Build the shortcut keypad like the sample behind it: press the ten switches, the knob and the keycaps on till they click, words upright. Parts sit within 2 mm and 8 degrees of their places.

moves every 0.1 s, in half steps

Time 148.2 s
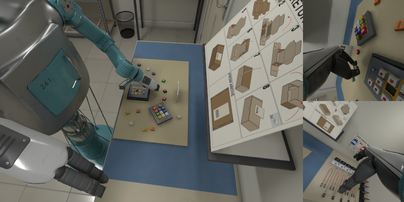C556 R459572265500600500595500469096t515488623i521606624m504606625e382563243 L492691399521589540411500545003t515467624i516441625m507456565e424656454

L503466530467500519500m500499498
L505476538457500521500
L504486540452500524500
L504492540452500524500
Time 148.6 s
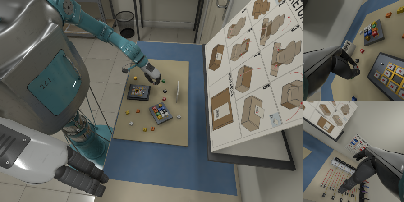C556 R459572265500600500595500469096t515488623i521606624m504606625e382563243 L492687406505599511411500545004t515467624i516441625m507455563e422650466

L507498541452500524500
L507504541450500525500
L504506540450500525500
L504510540451500527500
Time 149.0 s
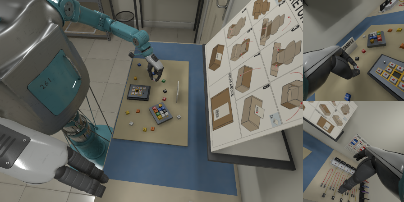C556 R459572265500600500595500469096t515488623i521606624m504606625e382563243 L492688413488596476411500546004t515467624i516441625m507455563e419641478

L504512540452500526500
L506516539452498524500
L505518538452498524500
L503520534453500523500
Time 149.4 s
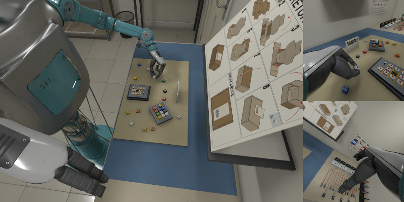C556 R459572265500600500595500469096t515488623i521606624m504606625e382563243 L493691421472579445411499545004t515467624i516441625m507455563e418640479

L503518528457500521500
L501522520468500516500
L500528513480500510500
L499530507491500504500
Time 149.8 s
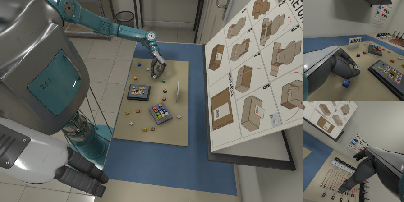C556 R459572265500600500595500469096t515488623i521606624m504606625e382563243 L493695424465563430411500545004t515467624i516441625m507455563e421645472

L499526503
L500518500
L500512500
L500508500
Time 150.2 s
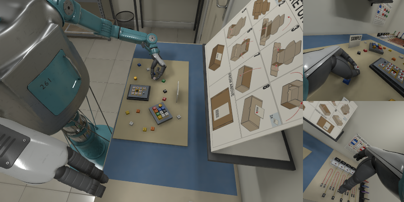C556 R459572265500600500595500469096t515488623i521606624m504606625e382563243 L493699424465562430411500545004t515467624i516441625m507455563e422647470

L500506500
hold
hold
Lt501494498m500500499
Lt500497499i500503499
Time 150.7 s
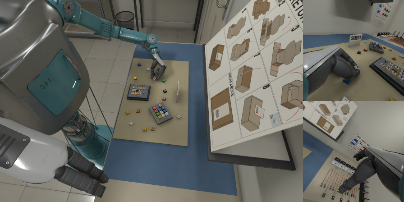C556 R459572265500600500595500469096t515488623i521606624m504606625e382563243 L493699424465563430411500545004t515467624i516441625m507455563e423647469

Lt500501500i500499500m500500501
Lt500501500m500500501
Lt500502500i500499500
Lt500503500i500498500
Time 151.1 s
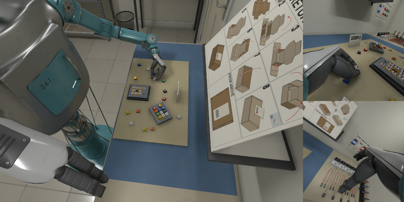C556 R459572265500600500595500469096t515488623i521606624m504606625e382563243 L493699424465563430411500545006t515468624i516439625m507455564e422647469

Lt500503500i500497500
Lt500503500
Lt500503500
hold
Lt500501500
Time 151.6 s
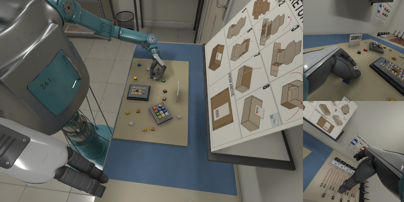C556 R459572265500600500595500469096t515488623i521606624m504606625e382563243 L493699424465563430411500545012t515472624i516436625m507455564e422647469

hold
Lt500499500
hold
L500494500
L499486498
L500476500i500499500m500502503
L500466500t500501501m500500504
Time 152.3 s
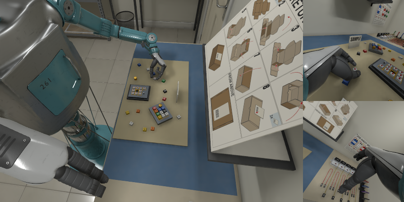C556 R459572265500600500595500469096t515488623i521606624m504606625e382563243 L493697424465563430411500545011t515471624i516436625m507455564e422646471

L500472500m500501507
L500488500m500500504
Lm500499504
Lm500500502
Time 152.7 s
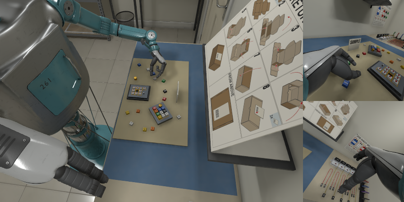C556 R459572265500600500595500469096t515488623i521606624m504606625e382563243 L493693424465563430411500545012t515472625i516435625m507456570e421645472

hold
Lt500502500i499496501
Lt500512502i499485502m499500501
Lt500526501i499471501m499500502
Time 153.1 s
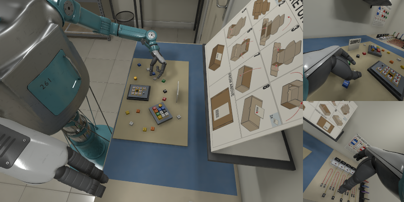C556 R459572265500600500595500469096t515488623i521606624m504606625e382563243 L493693424465563430411500545024t515479626i515425627m506456572e421645472

Lt500533499i500468498
Lt500528497i501475496
hold
hold
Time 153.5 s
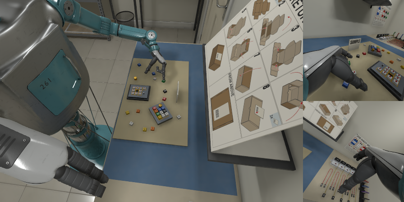C556 R459572265500600500595500469096t515488623i521606624m504606625e382563243 L493693424465563430411500545070t515510624i515395624m506456574e421645472

hold
L500496500t500496501i500501500
L500494500502500499500t500490501i500506502
L500494500504500498500t500486501i500511502
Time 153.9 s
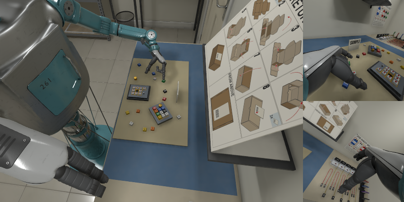C556 R459572265500600500595500469096t515488623i521606624m504606625e382563243 L493692424465563431411500545062t515504624i516398625m506456574e421645473

L500496500507500496500t500488497i500515499
L500496500509500496500t500489492i500512497
L499496498511500495500t500488484i499509490
L499496498513498494500t500490485i500510483
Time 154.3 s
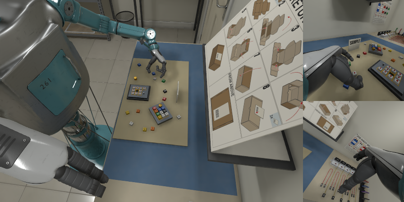C556 R459572265500600500595500469096t515488623i521606624m504606625e382563243 L493692424467569436411500545036t516487613i515416619m506456574e419644475

L499496498514498493500t501490490i501510486
L499496498518498491500t501489496i501510492
L499498498518500491500t501490499i501510499
L499498498520500490500t501490499i501512500
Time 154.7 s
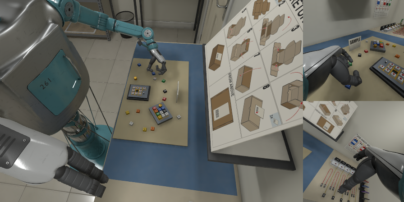C556 R459572265500600500595500469096t515488623i521606624m504606625e382563243 L493691424473579445410500544017t517475607i517429608m506456574e417641478

L499498498522498489500i502512500
L498500496522498489500t501496500i501505500
L498500496520498490500t501496500i501505500
L499500498522498489500t500495500i500504500
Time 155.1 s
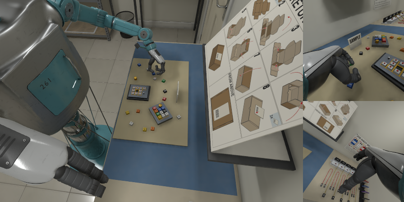C556 R459572265500600500595500469096t515488623i521606624m504606625e382563243 L493692424480588457409500543006t518469607i518438608m506456574e416638481

L499502498522498489500t499504499i500503499
L499502498522498491500t500502500i500502500
L499502498521498492500t500498500i500501500
L498502496520498490500t500497500
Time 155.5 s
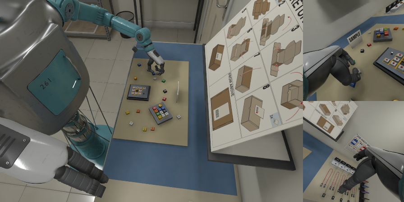C556 R459572265500600500595500469096t515488623i521606624m504606625e382563243 L493692424487595471409500541004t518468606i518440608m506456574e416635483

L498504496520500490500t500496500
L498504496518500491500t500499499i500503499
L499502498516498492500t500499500i500501500
L499502498517498494500i500502499
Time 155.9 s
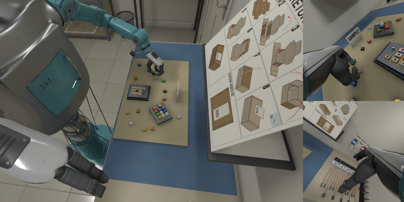C556 R459572265500600500595500469096t515488623i521606624m504606625e382563243 L493693424493598484408500540002t517466606i518442608m506456574e415637483

L499502498515498495500t500499501i500499500
L499504498513500494500t500499500
L499504498513500494500
L499504498511500495500
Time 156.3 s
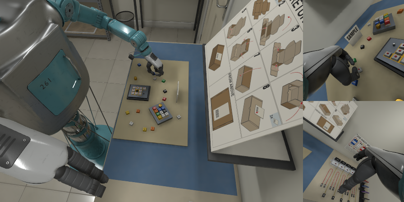C556 R459572265500600500595500469096t515488623i521606624m504606625e382563243 L493694424497600493408500540001t518465606i518441608m506456574e415639481

L501502497509498496500
L499502498508498498500
L499504498506500499500
L500504500505500497500
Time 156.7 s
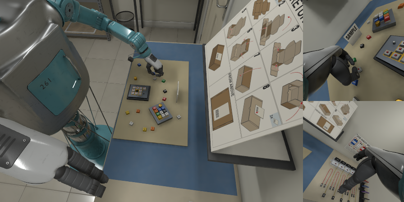C556 R459572265500600500595500469096t515488623i521606624m504606625e382563243 L493695424499600499408500539001t518465606i518441608m506456574e415640480

L500504500
hold
hold
hold
L500514500500502500500
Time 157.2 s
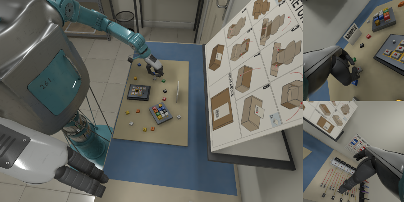C556 R459572265500600500595500469096t515488623i521606624m504606625e382563243 L493695424500600499408500539001t518465606i518441608m506456574e414641479

L501526497
L501526497502502499500
L500518500
L500512500500500500500
